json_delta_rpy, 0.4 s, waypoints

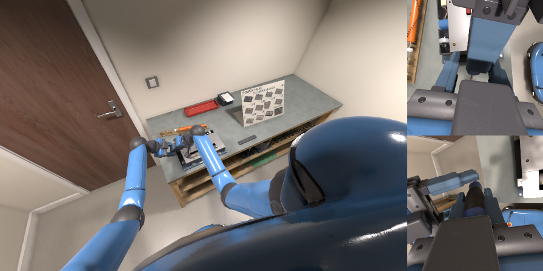R 590 -99 1041, 36 50 -79, -4 -84 -54, 30. L 601 -82 1021, 9 -62 -78, -93 23 -29, 50. Base. Head -27 52. Camera 98 -34 1763, 55 -28 -79, -45 -89 0

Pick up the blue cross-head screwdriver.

{"right": {"position": {"x": -0.4, "y": -1.0, "z": 0.2}, "rotation": {"roll": 0.1, "pitch": -0.1, "yaw": 0.0}, "grip": 0.00}, "left": {"position": {"x": -8.8, "y": 26.9, "z": 30.0}, "rotation": {"roll": -0.2, "pitch": 0.1, "yaw": 0.2}}, "base": {"forward": -0.2, "left": -0.4, "turn_left": 0.0}}
